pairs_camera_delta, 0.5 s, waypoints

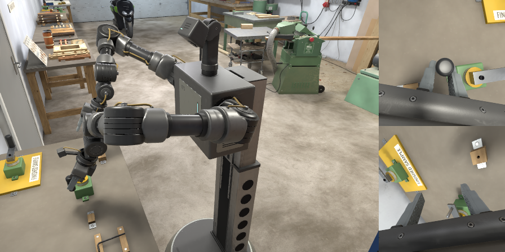R -458 24 1238, -45 86 25, 86 33 39, 70. L -429 213 1010, -54 75 39, -7 -50 87, 23. Base. Camera 807, 0 -87 -50

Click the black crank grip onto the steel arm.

R: position x=+0 y=+0 z=+0 | L: position x=-11 y=-116 z=+115 rotation rx=+0.2 ry=+9.1 rz=+5.4 grip=-23 | base forward=+0 left=+0 turn_left=+0.0
